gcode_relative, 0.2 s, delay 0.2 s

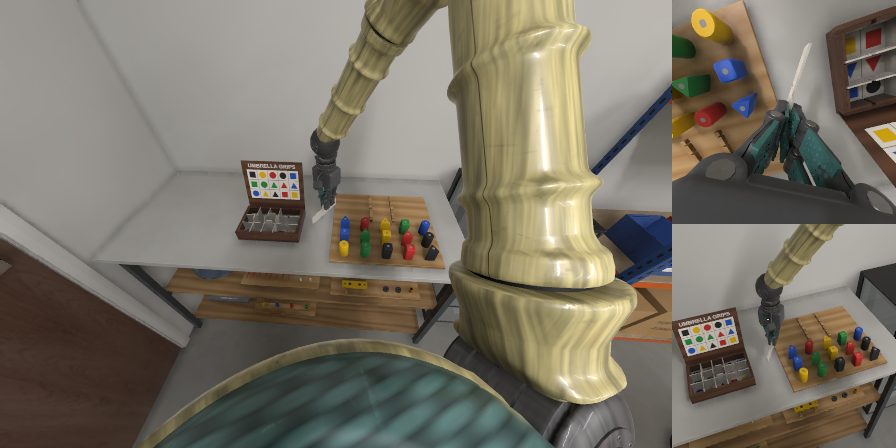R 709 -261 130, 0 -1 -100, 88 48 0, 3. Base. Head -24 46. Camera 124 -34 661, 64 -28 -72, -41 -91 0

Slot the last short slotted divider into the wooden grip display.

G91 G1 X18.8 Y32.8 Z0.1 A0.2 B-0.1 C8.5 S0.0
